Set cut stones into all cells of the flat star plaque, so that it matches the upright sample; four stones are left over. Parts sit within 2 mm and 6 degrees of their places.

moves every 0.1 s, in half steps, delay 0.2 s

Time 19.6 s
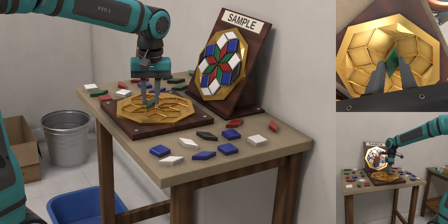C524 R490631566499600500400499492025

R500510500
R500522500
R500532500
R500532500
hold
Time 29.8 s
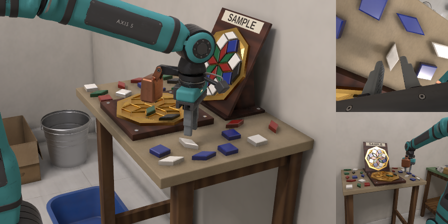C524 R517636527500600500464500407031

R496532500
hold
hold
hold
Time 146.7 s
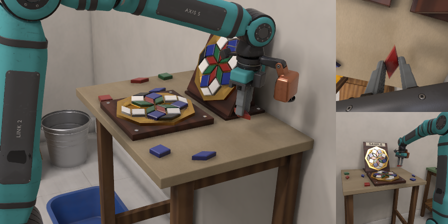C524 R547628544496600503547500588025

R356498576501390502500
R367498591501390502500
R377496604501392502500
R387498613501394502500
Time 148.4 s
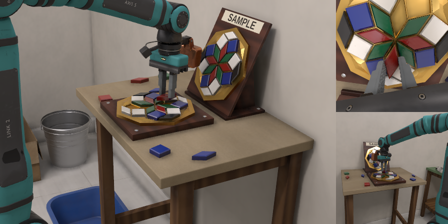C524 R502631580496600496424500565025

R500524500
R500516500
hold
hold
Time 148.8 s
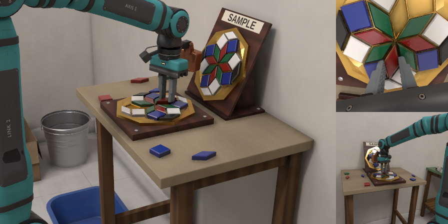C524 R502635581497600496424500565025

hold
hold
R499498498500500500510
R499498498500500500506
hold
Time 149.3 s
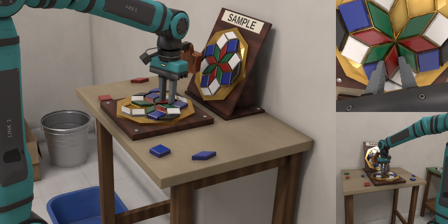C524 R502636581497600496424500565028

hold
R498490494
R497476488
R495466463
R495468426502502499500
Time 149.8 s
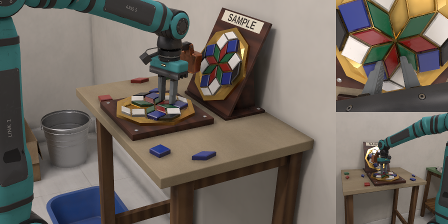C524 R502636581497600496424500565031

R492476388502504499500
R491486361503506497500
R491492345501508497500
R490496339503508497500
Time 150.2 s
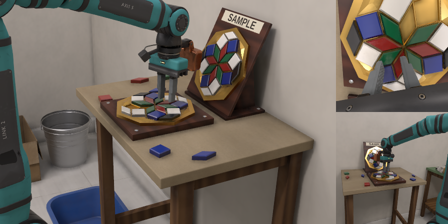C524 R502632573497600497425500566031

R489498335501508497500
R489498335501508497500
R488500338501508497500
R489504342501508497500
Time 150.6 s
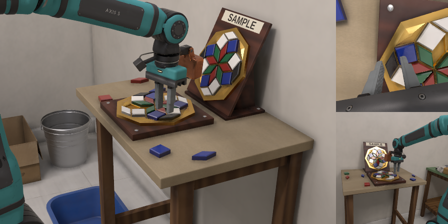C524 R500631547498600499428499569031

R490512359500506496500
R491524387500506496500
R493526423
R496520454
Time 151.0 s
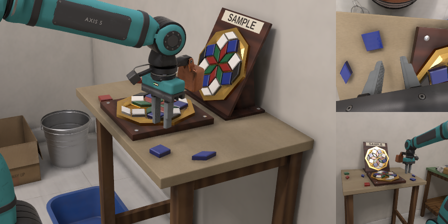C524 R499631527499600500430499572031

R497510477
hold
hold
hold
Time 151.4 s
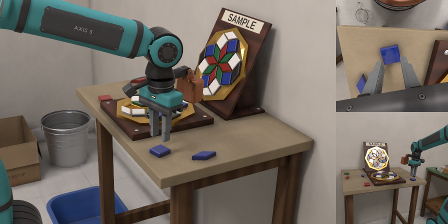C524 R498635517500600500432500573031

hold
R500508500500500500513
R500518500
R500528500
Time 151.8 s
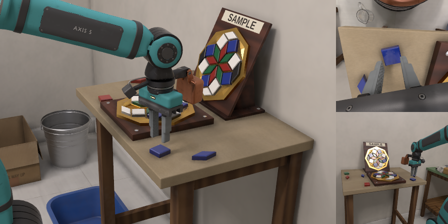C524 R498635517500600500432500573043

R497532499500502500500
R497534499
R497534499
R499526498
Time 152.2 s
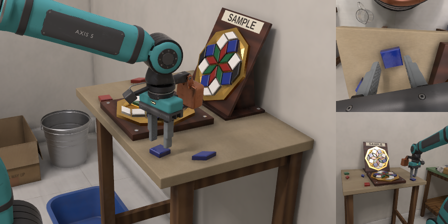C524 R498640517500600500432500573044

hold
hold
hold
R498500501
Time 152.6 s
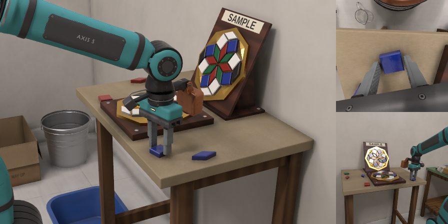C524 R498643517500600500432500573044

hold
R498498501500500500460
R497498499500500500460
R499498498500500500462
hold
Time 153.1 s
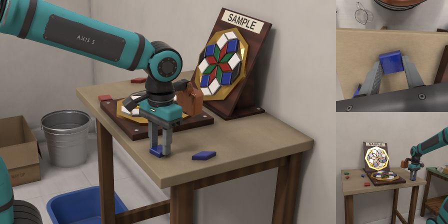C524 R498643517500600500432500573037

R500494500
R498480501
R497462503
R492438517500498500500
R484420535
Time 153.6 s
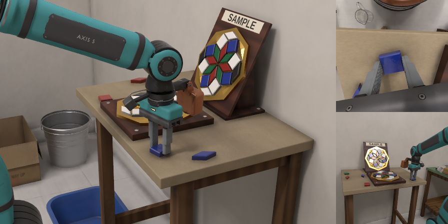C524 R498641517500600500432500573037

R472422568500496500500
R460436595500494500500
R450460619500492500500
R444478630501492502500
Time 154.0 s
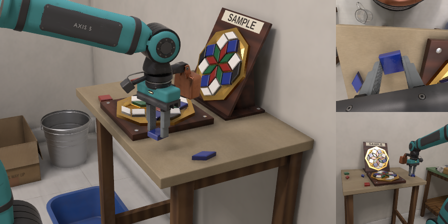C524 R495631524500600499431501572037

R442490635503492501500
R441496638503492501500
R441498638503492501500
R442500640503492501500
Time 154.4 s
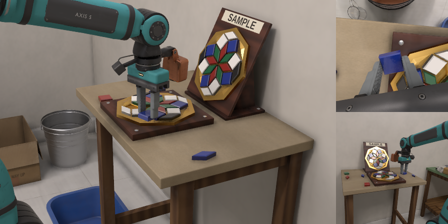C524 R488628544501600499428501569037

R444502634501492502500
R447508627501492502500
R456514606
R466520579503496501500
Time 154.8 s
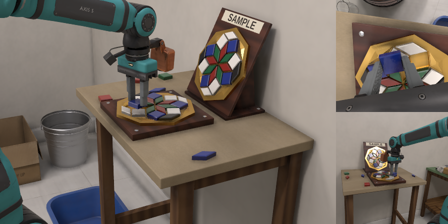C524 R480628564500600499425501566037

R477516549
R487510525
hold
hold
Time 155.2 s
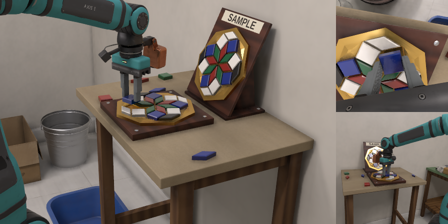C524 R476631574500600500424500565037

hold
hold
R499510498
R499522498
R499532498
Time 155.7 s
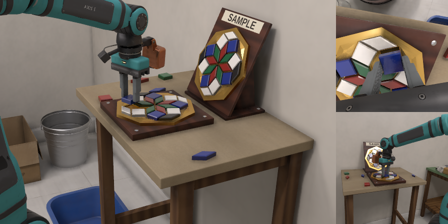C524 R475631575500600500424500565037

R499532498
R499522498
hold
hold
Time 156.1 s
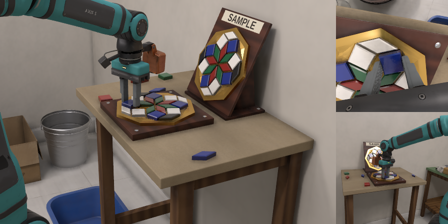C524 R476636575500600500424500565037

hold
hold
R499498498502500499510
R499498498502500499506
hold
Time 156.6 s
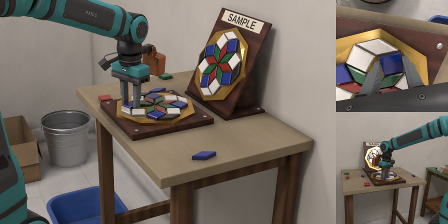C524 R476637575500600500424500565040

hold
R499490503
R499474507
R500462530
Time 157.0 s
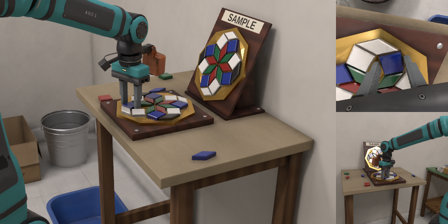C524 R476637575500600501424500565043

R502460566500502500500
R503470605500504500500
R503482636498506501500
R502490649498508501500
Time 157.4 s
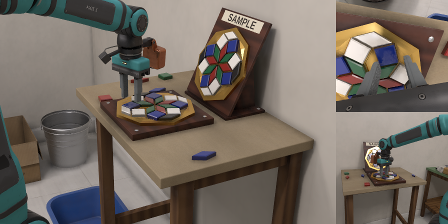C524 R476632582500600501424500565043

R501496656500508500500
R502498658500510500500
R502498660502510499500
R502498660500510500500
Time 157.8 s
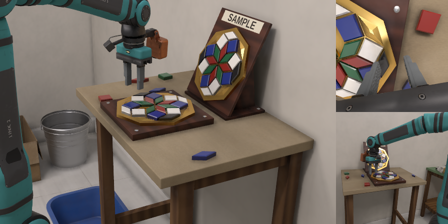C524 R477631604500600500427500568043

R503498662503508501500
R504500657501508502500
R504506653503508501500
R502512634500508500500
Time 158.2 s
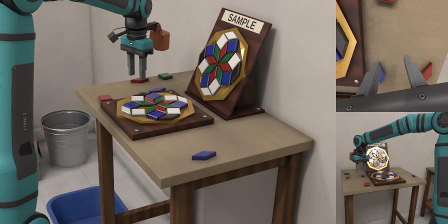C524 R478631625500600500430500572043

R501522606502506499500
R500524572
R501516539
R499508518
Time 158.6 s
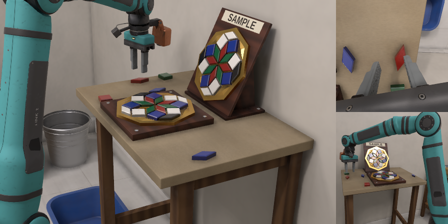C524 R478634646500600500433500574043

hold
hold
hold
hold
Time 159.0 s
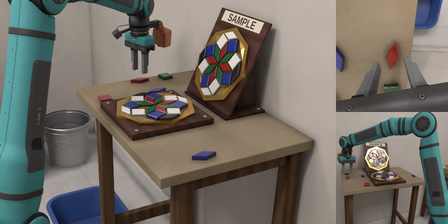C524 R478635649500600500433500574043

R500514500500502500488
R500532500
R498544501
R498542501
R499528498
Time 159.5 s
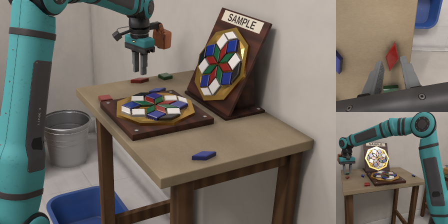C524 R478639649500600500434500575031

R499514498
hold
hold
hold
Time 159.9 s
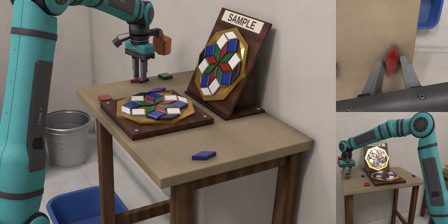C524 R478642649500600500434500575031

hold
R499498498500500500469
hold
hold
hold
